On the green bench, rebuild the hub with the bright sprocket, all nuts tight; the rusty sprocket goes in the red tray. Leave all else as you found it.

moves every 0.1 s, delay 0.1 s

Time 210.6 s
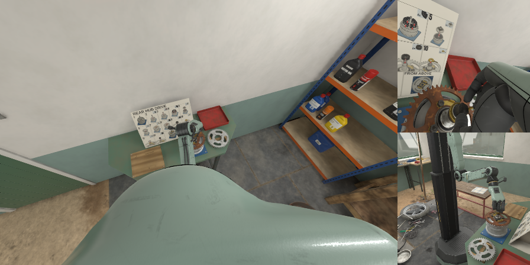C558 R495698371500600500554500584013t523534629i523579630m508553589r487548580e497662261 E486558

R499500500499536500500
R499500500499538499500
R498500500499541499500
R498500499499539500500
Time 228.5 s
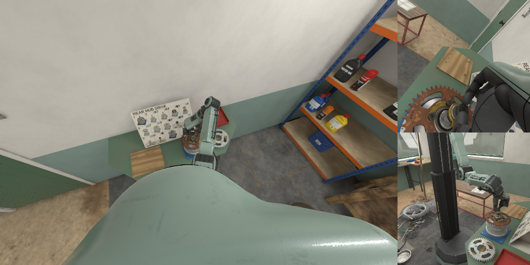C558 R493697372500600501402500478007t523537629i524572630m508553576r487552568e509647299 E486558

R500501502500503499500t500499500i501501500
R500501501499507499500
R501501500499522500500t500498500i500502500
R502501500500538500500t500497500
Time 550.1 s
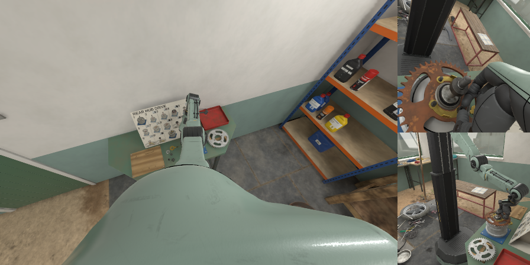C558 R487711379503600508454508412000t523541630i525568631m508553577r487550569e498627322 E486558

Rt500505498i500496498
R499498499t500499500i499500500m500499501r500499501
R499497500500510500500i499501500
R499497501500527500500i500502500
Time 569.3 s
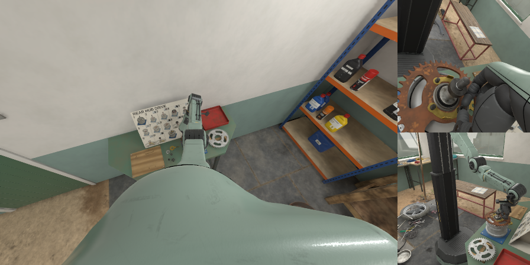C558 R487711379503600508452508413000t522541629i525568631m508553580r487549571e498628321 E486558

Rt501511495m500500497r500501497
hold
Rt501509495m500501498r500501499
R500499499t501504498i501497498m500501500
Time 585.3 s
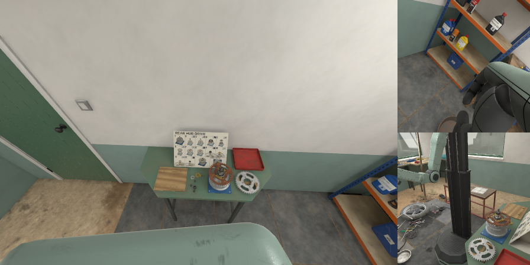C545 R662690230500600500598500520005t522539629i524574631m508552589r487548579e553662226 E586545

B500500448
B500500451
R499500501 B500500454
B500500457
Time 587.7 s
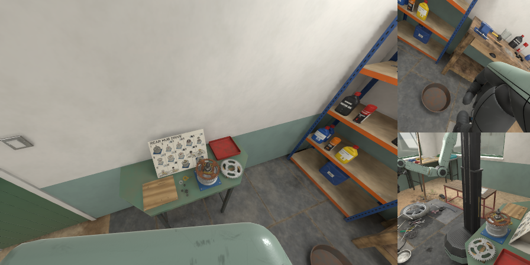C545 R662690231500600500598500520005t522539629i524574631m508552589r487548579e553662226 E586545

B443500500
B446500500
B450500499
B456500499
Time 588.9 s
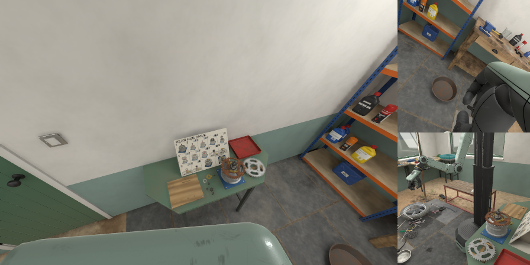C545 R662690231500600500598500520005t522539629i524574631m508552589r487548579e552662226 E586545

B500500526
R499499501 B500500531
R500500501 B500500536
B500500541
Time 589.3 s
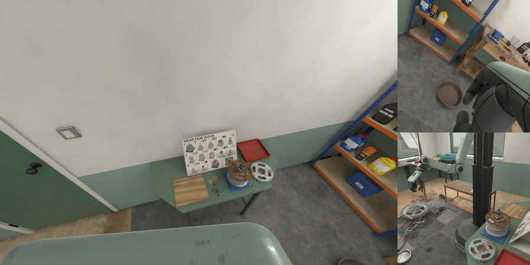C545 R662689231500600500598500520005t522539629i524574631m508552589r487548579e553662226 E586545

R500500501 B500500547
B500500551
B500500555
B500500559
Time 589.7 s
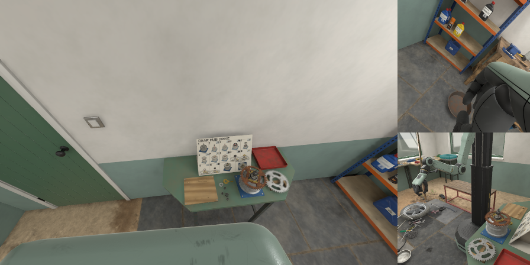C545 R662689231500600500598500520005t522539629i524574631m508552589r487548579e553662226 E586545

B500500562
B500500564
R500500501 B500500565
B500500567
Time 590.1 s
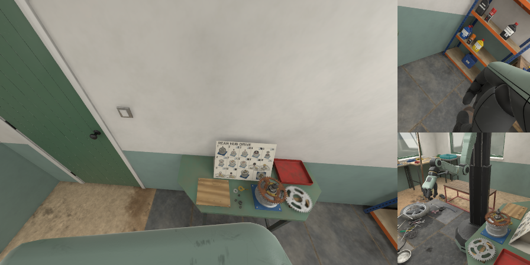C545 R662689232500600500598500520005t522539629i524574631m508552589r487548579e553662226 E586545

B500500568
B500500569
B500500568
B500500567
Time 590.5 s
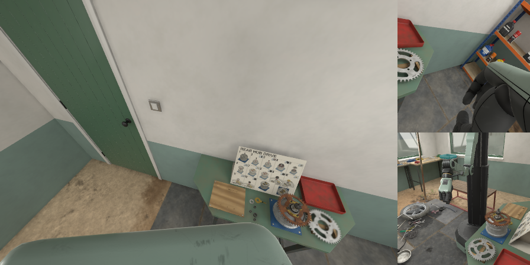C545 R662689232500600500598500520005t522539629i524574631m508552589r487548579e553662226 E586545

B500500565
B500500563
B500500560
B500500557
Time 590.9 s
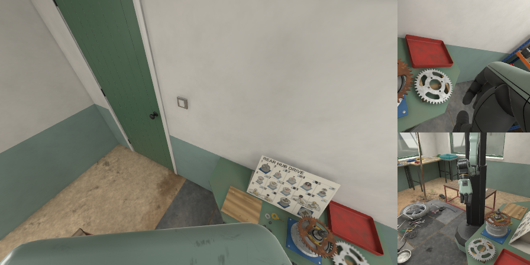C545 R662689232500600500598500520005t522539629i524574631m508552589r487548579e553662226 E586545

R500500499 B500500554
B500500550
B500500544
B500500539
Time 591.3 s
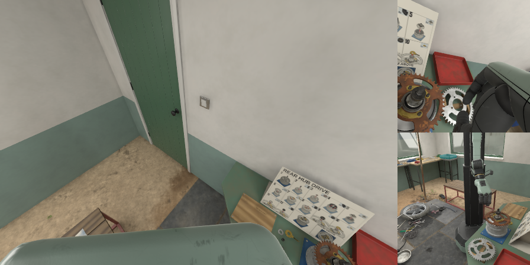C545 R662689231500600500598500520005t522539629i524574631m508552589r487548579e553662226 E586545

B500500535
B500500529
R500500499 B500500523
B500500517
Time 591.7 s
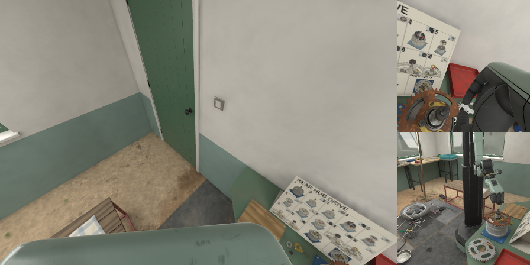C545 R662689231500600500598500520005t522539629i524574631m508552589r487548579e553662226 E586545

R500500498 B500500511
hold
hold
hold
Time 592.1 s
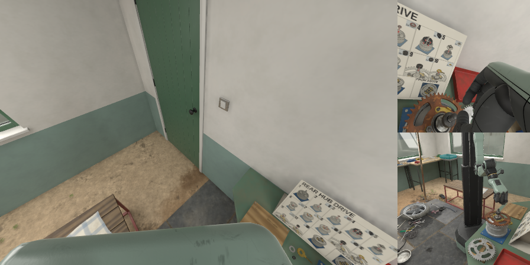C545 R662689231500600500598500520005t522539629i524574631m508552589r487548579e553662226 E586545

B500500500 E495501
E478503
E451507
E421512
E392516
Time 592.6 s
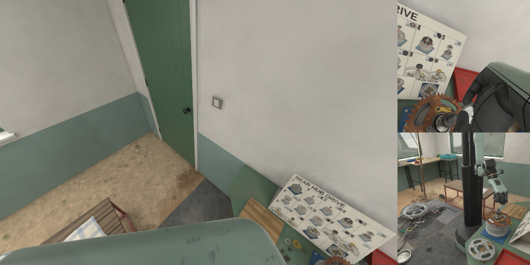C546 R661689251500600500595500532005t522539629i524574631m508552589r487548579e553661232 E579546

E368519
E351522
E343523
E343523
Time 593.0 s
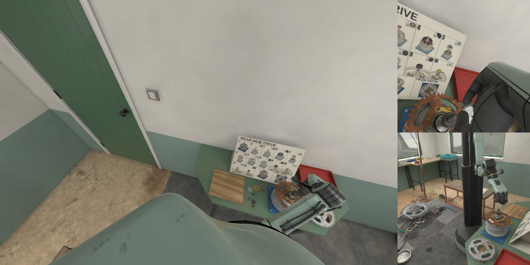C551 R623687334500600500562500578005t522539629i524574631m508552589r487548579e543659260 E546551

E351522
E368519
E392516
E421511
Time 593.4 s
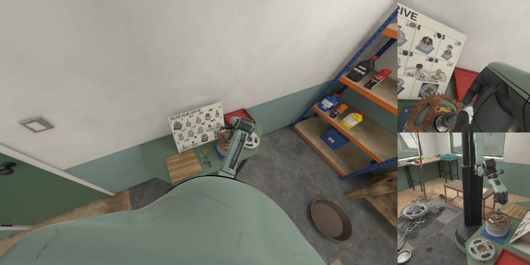C556 R537685386500600500504500600005t522539629i524574631m508552589r487548579e517658278 E509556

E454507
hold
hold
hold
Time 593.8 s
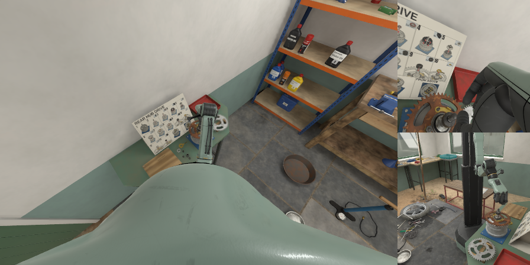C558 R504685390500600500482500598005t522539629i524574631m508552589r487548579e506657281 E497558

hold
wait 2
R500497499500501500500
R500495499500503500500
R500496498500506501500
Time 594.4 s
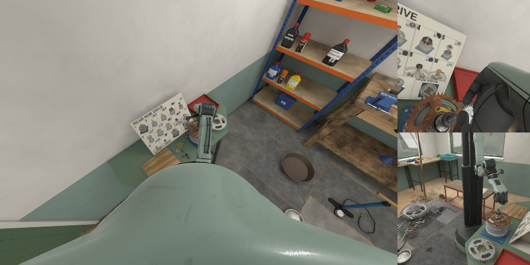C558 R503684390500600500483500599005t522539629i524574631m508552589r487548579e506657281 E497558

R500498496500510501500
R500501494500515501500
R499503493501519501500
R499506492501522501500
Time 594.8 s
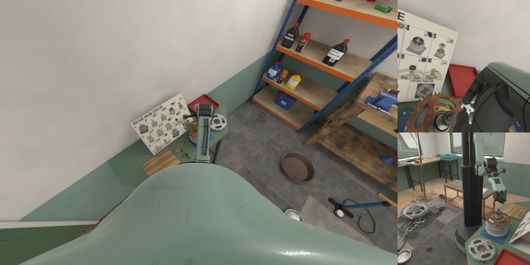C558 R503684388498600501502499600005t522539629i524574631m508552589r487548579e504659277 E497558

R499507491501524502500
R500508490501525502500
R500507491501525501500
R499506492501525501500
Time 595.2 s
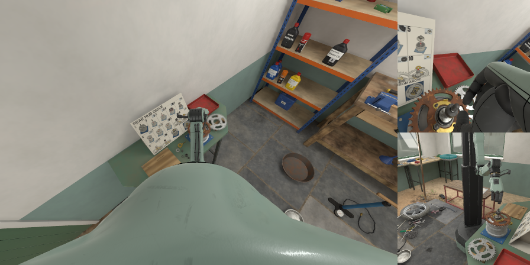C558 R503687384496600503538498592005t522539629i524574631m508552589r487548579e501660271 E497558

R498506492502525500500
R498507492502524500500
R498508492502524501500
R499510492502525501500
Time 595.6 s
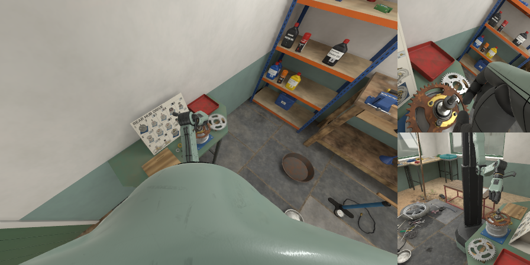C558 R503690381497600508570496572005t522539629i524574631m508552589r487548579e499660270 E497558

R498512492502525500500
R497514493502525500500
R497516494503525500500
R497516495503525500500
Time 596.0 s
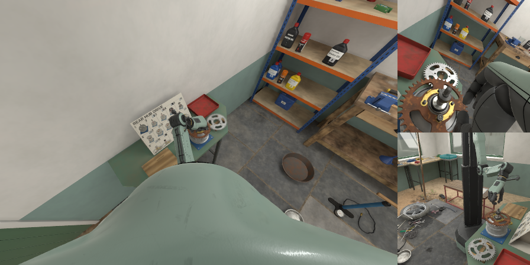C558 R502695377500599513592495539005t522539629i524574631m508552589r487548579e495659273 E497558

R496514497502525500500
R496511500501525500500
R496509503501525499500
R496507505500524499500
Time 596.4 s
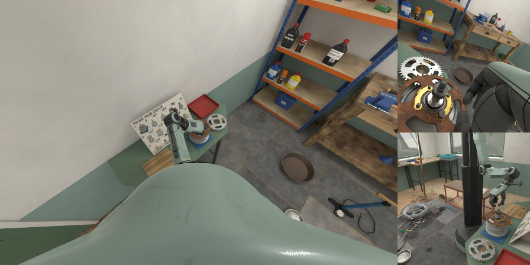C558 R501701377506599515600494502005t522539629i524574631m508552589r487548579e491655283 E497558

R495505506499523500500
R496503507499520500500
R497502507499517500500
R498503506499515500500
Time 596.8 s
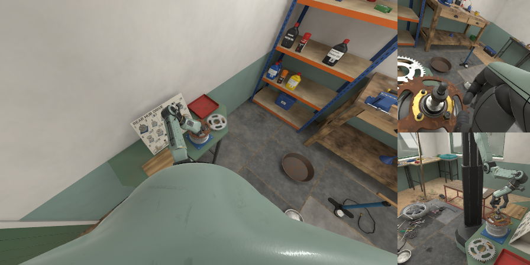C558 R499704379512599512595492469005t522539629i524574631m508552589r487548579e487647297 E497558

R498504505499512500500
R498506504500509500500
R499507503500506501500
R500507501500503501500
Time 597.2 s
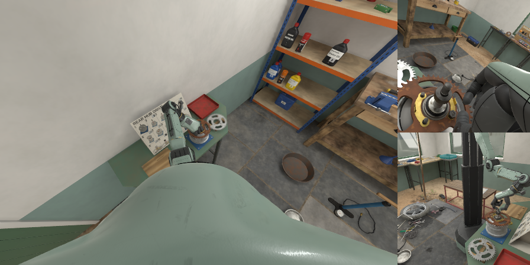C558 R498706381514599509588492453005t522539629i524574631m508552589r487548579e485642305 E497558

R500505501
R500503500
hold
hold
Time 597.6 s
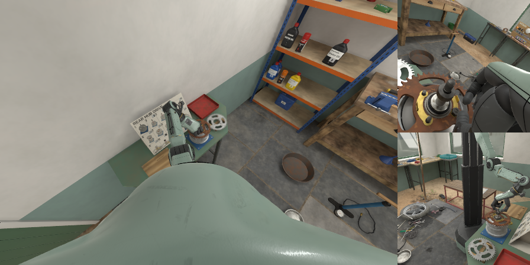C558 R498708381513599509587493452005t522539629i524574631m508552589r487548579e485641306 E497558

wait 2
R500499500e500505500
Re500511500
R500500500e500513499
Re500510500
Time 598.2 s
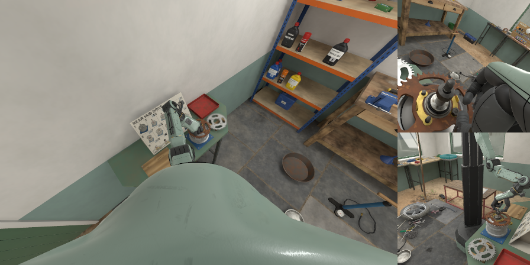C558 R498705381513599509587493452005t522539629i524574631m508552589r487548579e485642305 E497558

R500500500
hold
hold
hold
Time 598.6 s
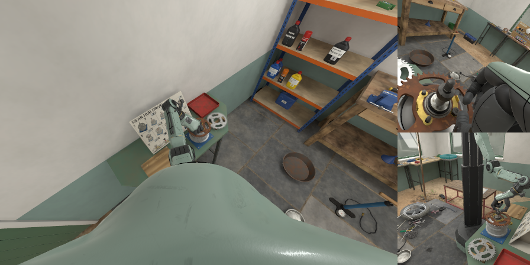C558 R498703381513599509587493452005t522539629i524574631m508552589r487548579e485642305 E497558

R502504502500483500500
R505507503500467500500
R505509500500469499500
R503507500500478499500
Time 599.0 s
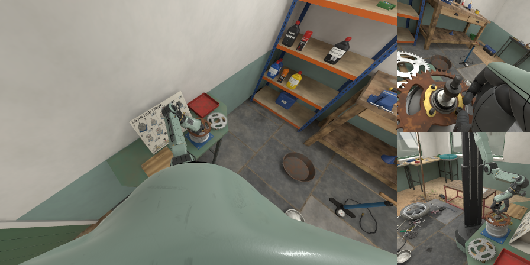C558 R499706382510599512598492484005t522539629i524574631m508552589r487548579e488650294 E497558

R501507501500488500500
R500506501
hold
hold
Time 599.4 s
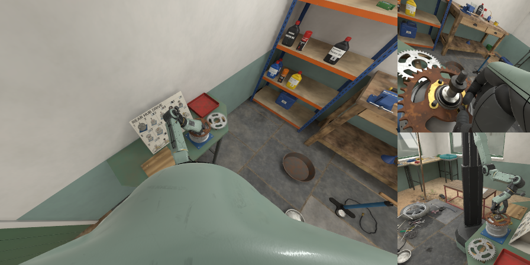C558 R500708382508599513600492495005t522539629i524574631m508552589r487548579e489652290 E497558

hold
Rt500502500i500498500
Rt500505500i501495500
Ri501495500
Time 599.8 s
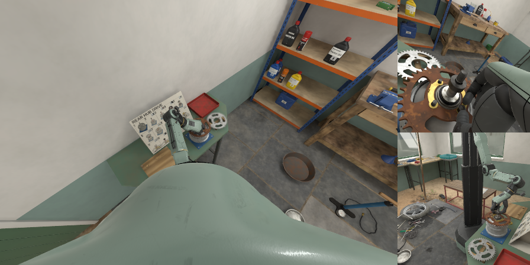C558 R500708383508599513600492495002t522541629i524572631m508552589r487548579e489652290 E497558

Rt500504500i501495500
Rt500501498i500497498
Rt501507495i501491495m500500497r500501498
Rt502513492i503486491m500500496r500500496
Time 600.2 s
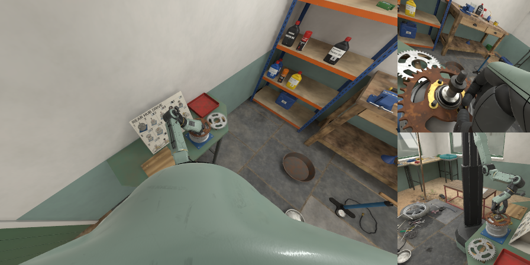C558 R500708383508599513600492495000t522542629i524570631m508552589r487548579e489652290 E497558

Rt502516492i503485491
R500500501i503484491m500500496r500500497
Rm500500496r500500497
R500500501500499500500m500500496r500500497
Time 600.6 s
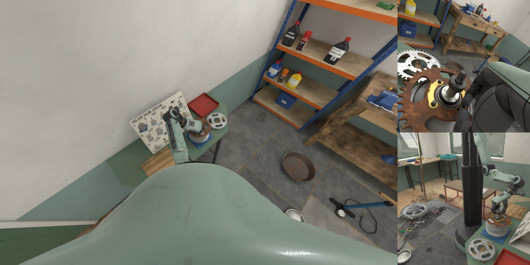C558 R500708383508599513600492495000t523542629i524570631m508552583r487549574e489652290 E497558

R500500501500498500500t501516491m500500496r500501497
R500500501500497500500m500500496r500501497
R501500501501493500500
R501500501500487500500m500501497r500501497
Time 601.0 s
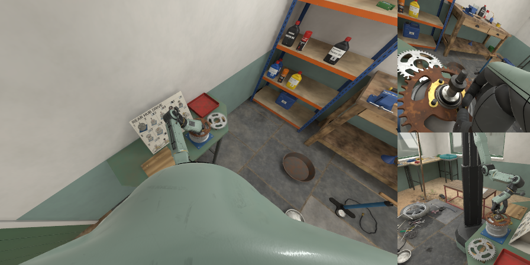C558 R500708383507599514600492501000t523542629i524569631m508552578r487549571e490653288 E497558

R502500501500478500500
R502500501501473500500
R502500500501482499500m500501499r500502499
hold
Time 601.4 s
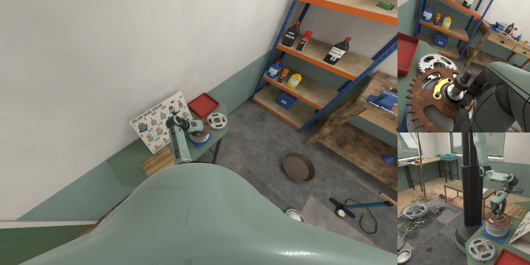C558 R500708383503599516594492532000t523542629i524569631m508554576r487551568e493658277 E497558

hold
R500499501t500512494i502488493
R499498501500502501500t500504498i501496498
R499497501500513501500t500499500i500501500r500499500
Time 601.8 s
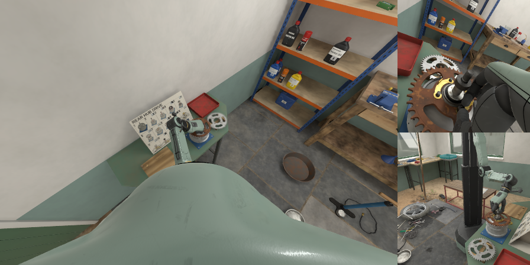C558 R500708383503599516595492531000t523542629i524569631m508554576r487552568e494658277 E497558

R498496501500525500500
R498498501500533500500t501499500i500502500
R498501500499536500500t500497500i499504500m500499504r500499503
R498501500499534500500m500498508r500499506
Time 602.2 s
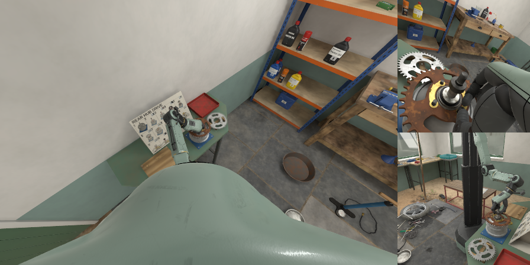C558 R500707383509599514599492487003t523541629i524571631m508554577r487551568e488650293 E497558

R499502500499531500500m500498508r500499506
R500502500499527500500m500500507r500499506
R500501499499515500500i500501500m500500505r500499505
R500501499i500501500m500500503
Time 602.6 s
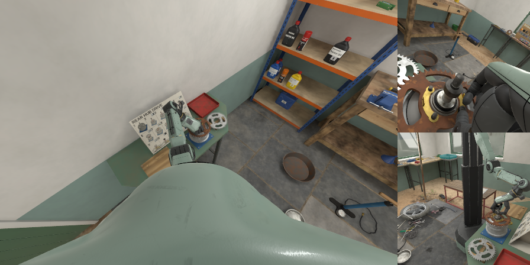C558 R499708383514599509587492452005t523538629i524573631m508552586r487549577e485640307 E497558

Rt500501500
hold
Ri500501500
hold
R500501501
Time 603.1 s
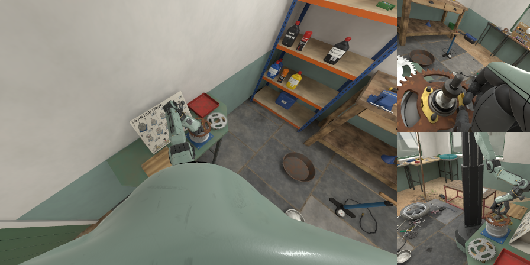C558 R499708383514599509587492452004t523539629i524574630m508552588r487549578e485640307 E497558

hold
hold
Ri499501501
R500499501
R500498501500501500500
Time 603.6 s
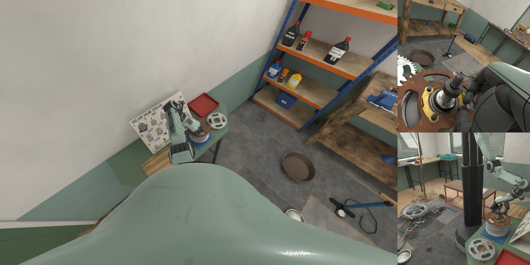C558 R499708383514599509587492452005t523539629i524574631m508552588r487549578e485640308 E497558

R500498501500504500500
R500497500500507500500i500499500m500500501
R500498500500509500500r500499501
R500501500500510500500m500500502
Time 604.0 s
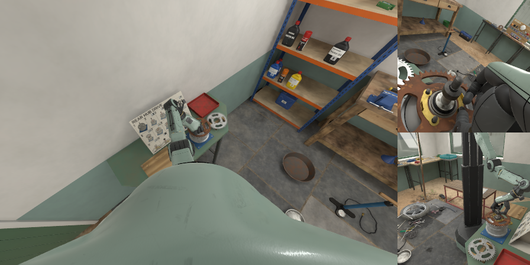C558 R499707383515599507582492444005t523539629i524574631m508552588r487549578e485636311 E497558

R500503501500511500500r500500501
R500503501500510500500r500500501
R500502500500506501500
hold
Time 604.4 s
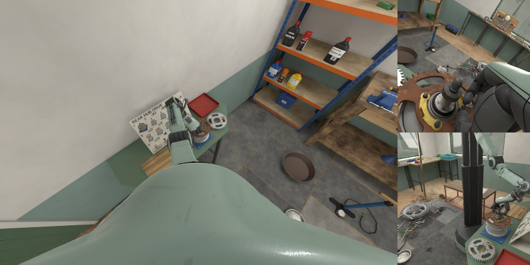C558 R499708383515599505574492433004t523539629i524574631m508552590r487548580e484630317 E497558

hold
hold
hold
hold
Rt499503500i500496500
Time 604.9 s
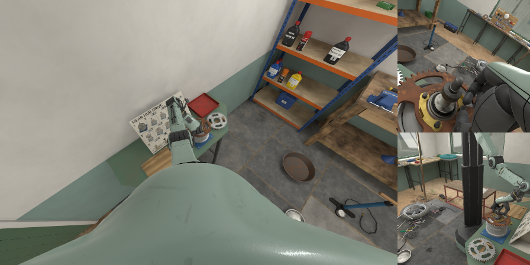C558 R499708383515599505574493433004t523539629i524574631m508552590r487548580e484630318 E497558

Rt500505500i501494500
hold
Rt500499499
R500500500t500503497i501496497m500500499r500500499
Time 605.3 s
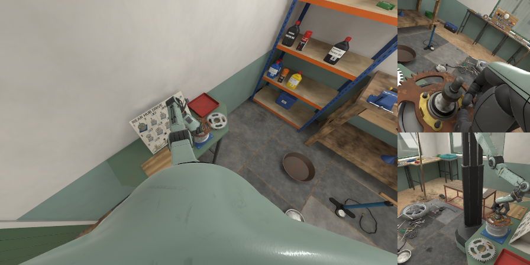C558 R499708383515599505574492433000t522541629i524570632m508552590r487548580e484630318 E497558

Rm500500497r500500498
Rt500504499i500495498r500500497
R500500500500499500500i501495498m500500497r500501497
Rt501505498i501494497m500500497r500501497
R500500500500498499500t501506498
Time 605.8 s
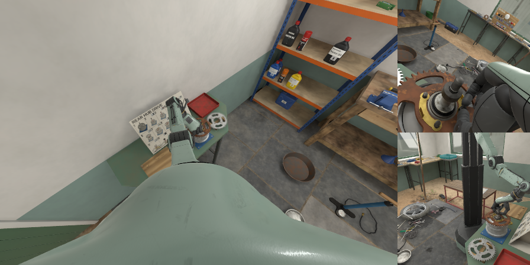C558 R499708383515599506575493434000t522542629i525569631m508552585r487549576e485631317 E497558

R500500501500495499500i501493496m500501498r500500498
R500500500500490500500t501507497m500501498
R501501500500484500500t501507497i502491495
R501501499500478500500
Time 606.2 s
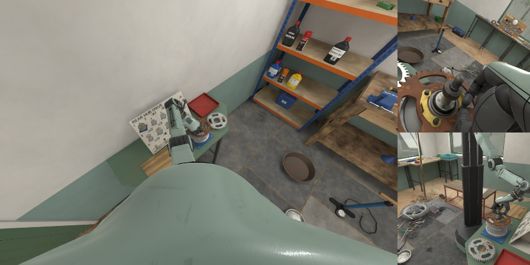C558 R499708383514599507584492446000t523542629i524570631m508553583r487549574e485637311 E497558

R502500499500474500500t501508496i502490495m500500499r500501498
R502501500500470500500
R502502500500467500500t500510495i502490494m500500498
R503501500500465500500
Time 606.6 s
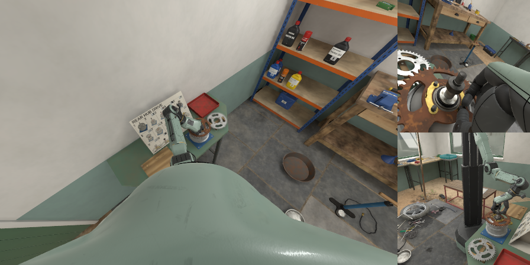C558 R500708383509599512599492487000t523542629i524569631m508553582r487550572e488650294 E497558

R503502501500463500500t500511495i502489494m500500498r500500499
R502501501501469500500
R502501500501484500500t501512494i502487493m500500499r500500498
hold
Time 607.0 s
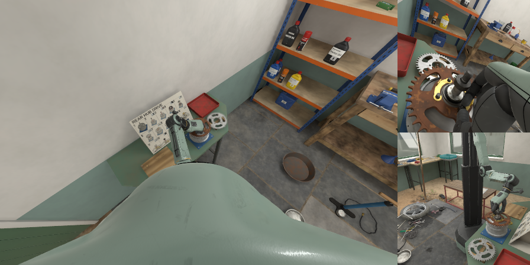C558 R500708383503599515596492528000t523542629i524569631m508553580r487550571e493657279 E497558

Rt501514493i503486492m500500498r500501498
Rt501515493
Rt501508496i502492496m500500499
R500499502t500501500i500499500m500500501r500499501
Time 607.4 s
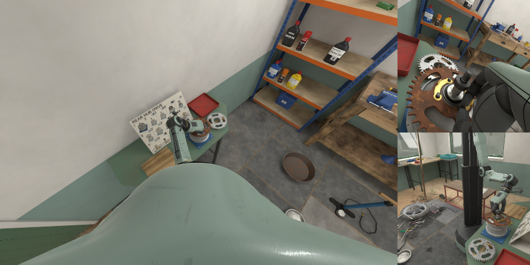C558 R500708383503599516596492528000t524542629i525569631m508553578r487551569e493657279 E497558

R500498502500507500500t499499500i499500500
R499498502500524500500t499499500i499501500
R497498501500536500500t500499500i500502500
R497499501499536500500t500497500i500505500m500500503r500499502
